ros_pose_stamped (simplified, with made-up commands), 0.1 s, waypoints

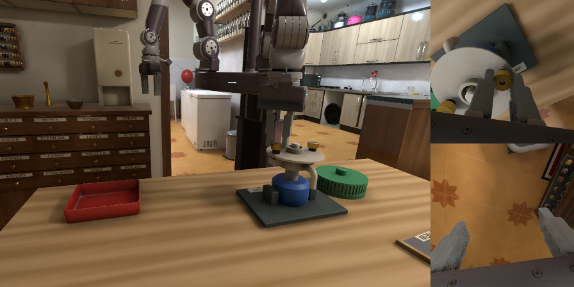R 321 -260 226, 0 0 -100, 0 100 0, 94. L 405 444 167, 0 -1 -100, 35 -94 1, 24. Base. Camera 873 717 305, -68 -68 -27, -72 70 3
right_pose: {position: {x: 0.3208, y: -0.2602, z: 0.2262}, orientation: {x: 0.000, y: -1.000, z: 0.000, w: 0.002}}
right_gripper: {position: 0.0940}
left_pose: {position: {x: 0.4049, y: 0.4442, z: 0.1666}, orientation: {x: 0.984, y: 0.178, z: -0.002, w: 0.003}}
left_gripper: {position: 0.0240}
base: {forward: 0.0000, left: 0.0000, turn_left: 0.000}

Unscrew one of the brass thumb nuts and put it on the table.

right_pose: {position: {x: 0.3209, y: -0.2607, z: 0.2260}, orientation: {x: 0.000, y: -1.000, z: 0.000, w: 0.000}}
left_pose: {position: {x: 0.4058, y: 0.4450, z: 0.1673}, orientation: {x: 0.986, y: 0.165, z: -0.003, w: 0.003}}
left_gripper: {position: 0.0340}
base: {forward: -0.0002, left: -0.0003, turn_left: -0.001}
